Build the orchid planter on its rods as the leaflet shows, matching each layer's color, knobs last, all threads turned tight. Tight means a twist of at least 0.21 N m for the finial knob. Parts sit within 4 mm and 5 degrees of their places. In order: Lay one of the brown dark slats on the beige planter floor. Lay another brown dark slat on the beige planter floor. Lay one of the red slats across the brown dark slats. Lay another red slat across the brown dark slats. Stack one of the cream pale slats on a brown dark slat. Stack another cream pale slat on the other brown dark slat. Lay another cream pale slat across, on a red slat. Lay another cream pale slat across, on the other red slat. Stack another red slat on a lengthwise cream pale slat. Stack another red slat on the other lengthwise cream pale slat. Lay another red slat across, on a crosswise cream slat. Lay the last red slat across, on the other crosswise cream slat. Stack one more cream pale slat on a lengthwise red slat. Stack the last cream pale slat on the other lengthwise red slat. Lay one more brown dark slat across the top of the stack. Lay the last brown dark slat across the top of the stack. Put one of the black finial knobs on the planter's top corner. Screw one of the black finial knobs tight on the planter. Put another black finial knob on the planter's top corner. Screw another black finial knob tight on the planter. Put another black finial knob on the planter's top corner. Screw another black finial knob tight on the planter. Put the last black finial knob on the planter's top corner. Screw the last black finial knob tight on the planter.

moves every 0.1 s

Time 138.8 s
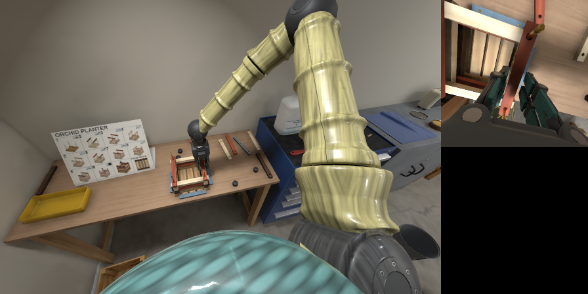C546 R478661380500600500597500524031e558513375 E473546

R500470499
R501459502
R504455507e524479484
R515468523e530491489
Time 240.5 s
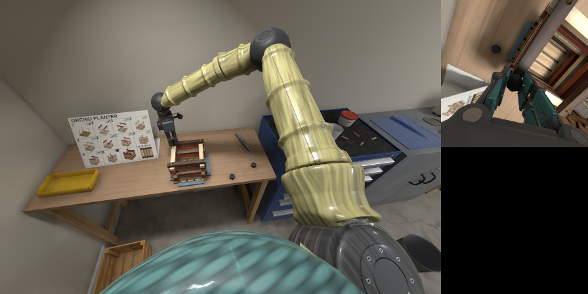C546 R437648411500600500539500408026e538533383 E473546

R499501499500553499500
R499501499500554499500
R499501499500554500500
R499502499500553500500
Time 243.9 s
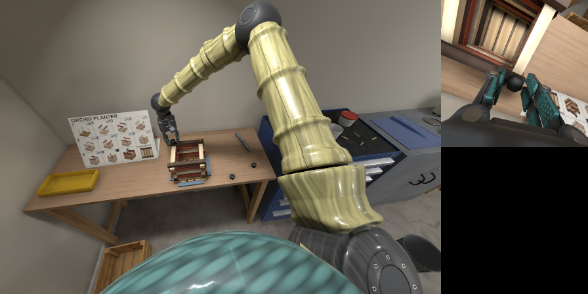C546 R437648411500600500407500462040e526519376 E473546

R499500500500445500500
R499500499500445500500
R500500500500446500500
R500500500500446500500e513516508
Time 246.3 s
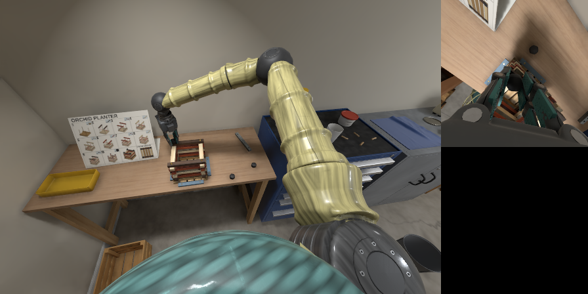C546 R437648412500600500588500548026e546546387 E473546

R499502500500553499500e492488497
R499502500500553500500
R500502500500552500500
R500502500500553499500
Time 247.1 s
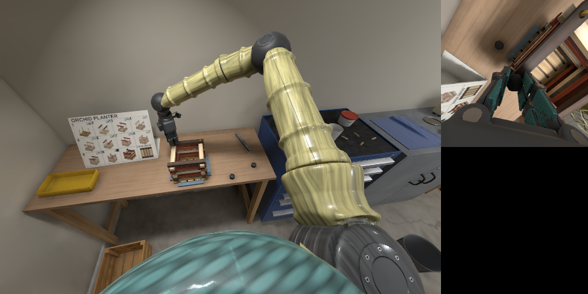C546 R437648411500600500548500412026e540536384 E473546

R499502499500552499500
R499502499500553500500
R499502499500553500500
R499502499500553500500
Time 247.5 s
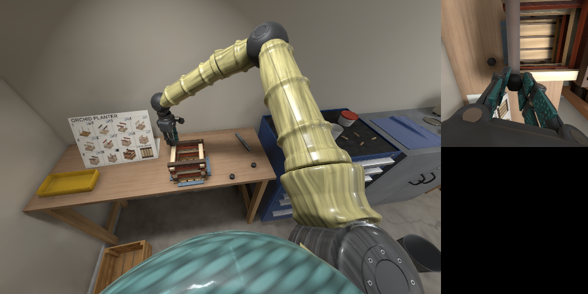C546 R437648411500600500472500404026e535529382 E473546

R499502499500553500500e485483492
R499502499500553500500
R499502499500553500500
R499502499500553500500
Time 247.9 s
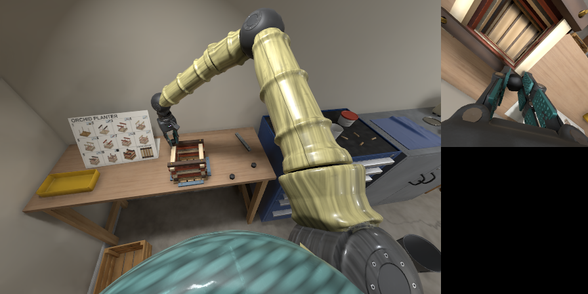C546 R437648411500600500412500453026e530522378 E473546

R499502499500552500500
R499502499500553500500e477481486
R499502499500553499500
R499502499500546499500
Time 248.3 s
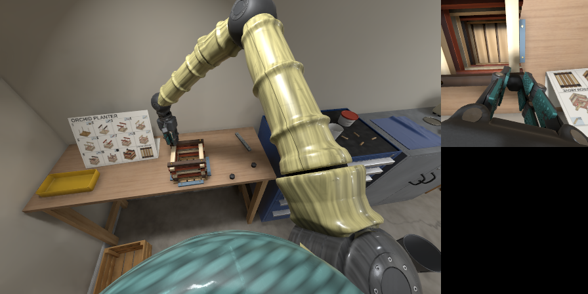C546 R436648411500600499404500527026e521515373 E473546

R499502499501538499500
R500502499501528500500
R499502499500518500500
R500501499500513500500
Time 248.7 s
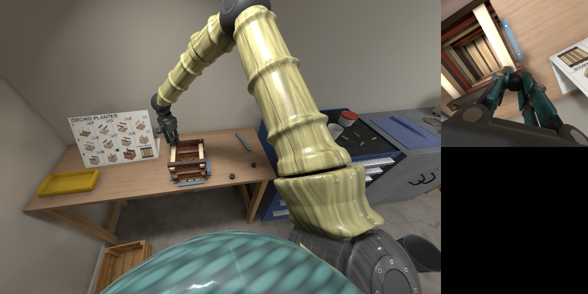C546 R436648411500600500418500557026e516511370 E473546

R499501499500512500500
R499501499500512500500
R499501499500511500500
R500500500500499500500
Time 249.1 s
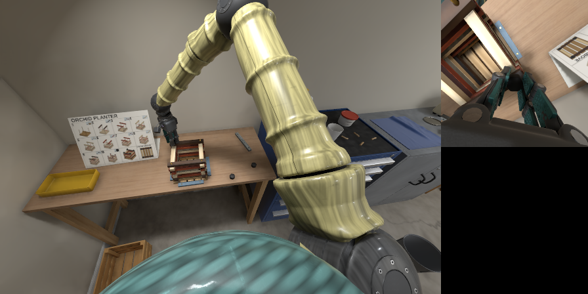C546 R436648411500600500427500569026e514509368 E473546

hold
hold
hold
hold
R499500500500499500517
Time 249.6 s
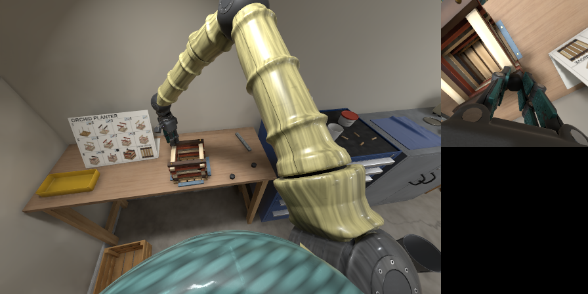C546 R436648411500600500425500566026e515510368 E473546

hold
hold
R500500499
R500499499
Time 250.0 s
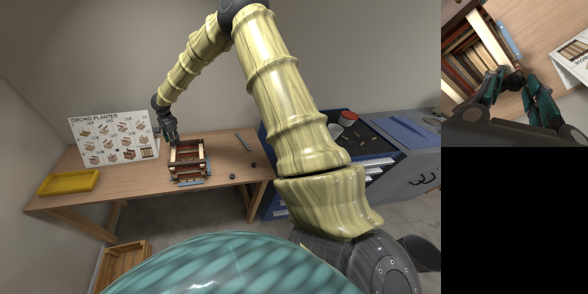C546 R436648411500600500424500566043e515510368 E473546

R500495500
R500489500
R500479500500497500500
R500471502500492500500
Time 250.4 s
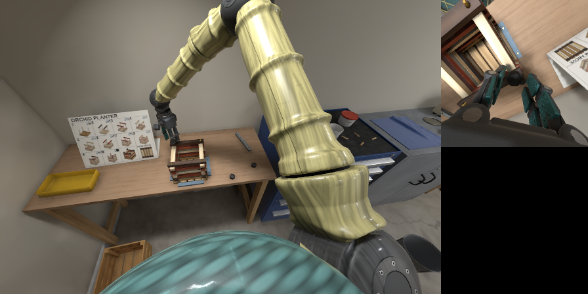C546 R436641411500600500422500563043e517507367 E473546

R497471511500478500500
R494477520500463500500
R491493528500455500500e512526518
R490509532500452500500e505537521
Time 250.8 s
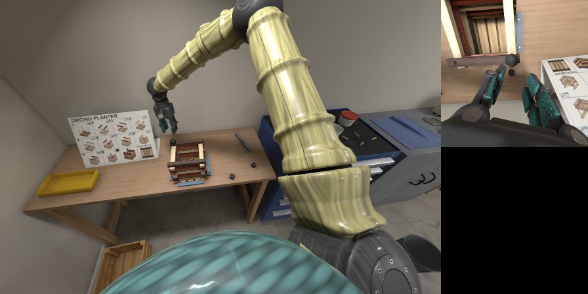C546 R434634419500600500402499522043e524511372 E473546

R494524525500451499500e504542521
R499535515500451500500e506542520
R502540509500452501500e506539517
R504540507500452501500
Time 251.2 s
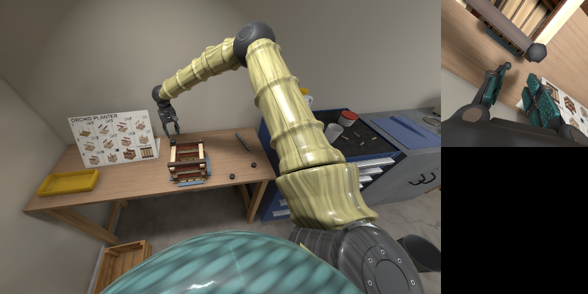C546 R434649428500600500418500443043e526529380 E473546

R503541507501452500500
R503541507501452500500
R503539507500452500500
R503536506500455501500
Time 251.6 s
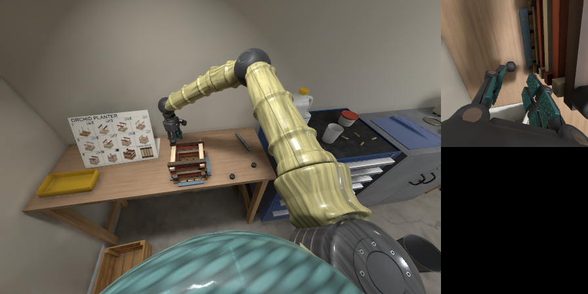C546 R436666431500600499475500403043e528546385 E473546

R502532505500462501500
R502526504501469500500
R501517503501479500500
R501510502500487500500
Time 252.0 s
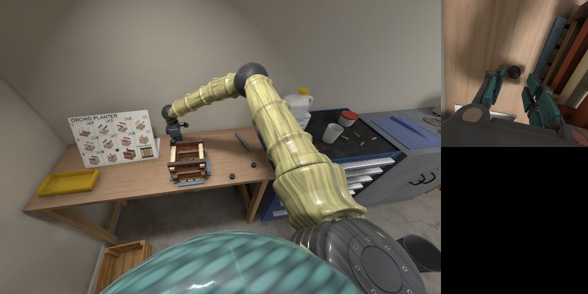C546 R436676432500600500514500401043e529557387 E473546

R501504501500494500500
R500501500
hold
hold
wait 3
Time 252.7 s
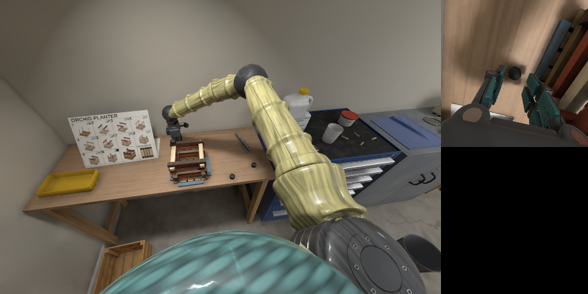C546 R436677433500600500519500402043e529558387 E473546

R501504500e499498499
R503508500
R503509500
R502510501
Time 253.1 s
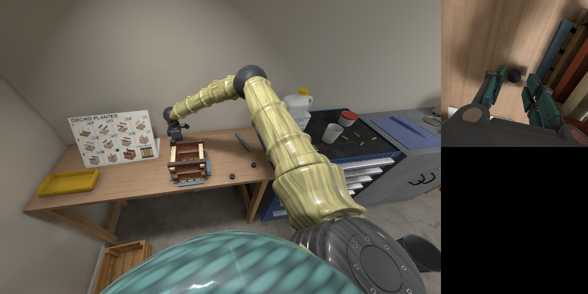C546 R437680433500600500519500402043e528559387 E473546

R501513501
R500516500
R499512499
R499506499
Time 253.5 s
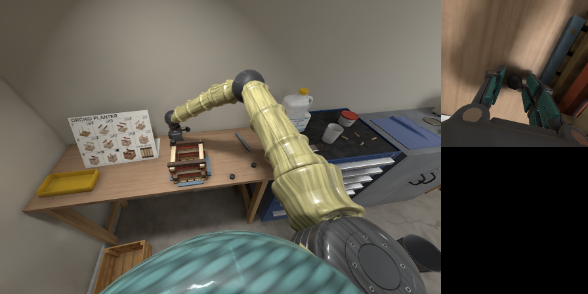C546 R438686433500600500519500402043e527563387 E473546

R500502499
hold
hold
hold
R500499500500500500460
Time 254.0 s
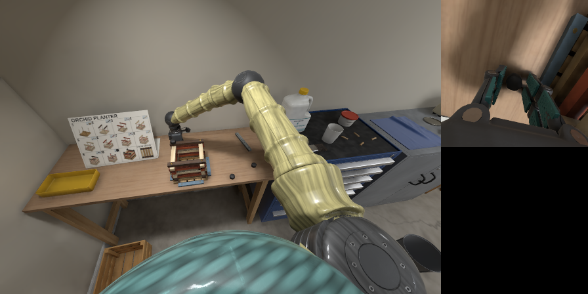C546 R438686433500600500519500402043e527563388 E473546

R500499500500500500460
R499500500500500500460
hold
R500497499
